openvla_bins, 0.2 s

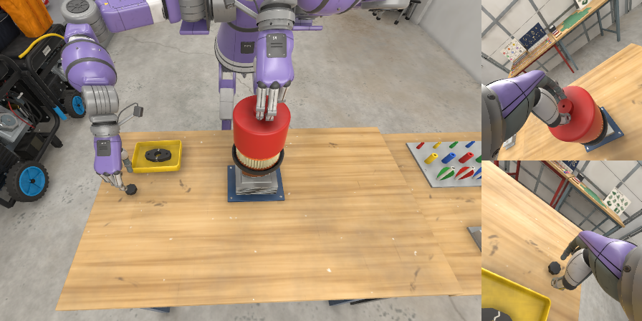R -326 51 665, -1 59 81, 3 81 -59, 29, tips 15 16 124, 15 77 125, 6 44 74, -10 40 66. L 47 -111 479, 0 58 81, -4 -81 58, 28, tips 15 -25 124, 24 -69 125, 6 -67 125, -10 -42 56. Base. Camera 631, 1 -59 -81

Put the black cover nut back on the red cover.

128 128 128 128 128 128 77 128 128 128 128 128 128 128 128 128 128 128 128 128 130 131 128 128 128 37 128 128 128 128 128 128 128 128 128 128 128 128 128 128 128
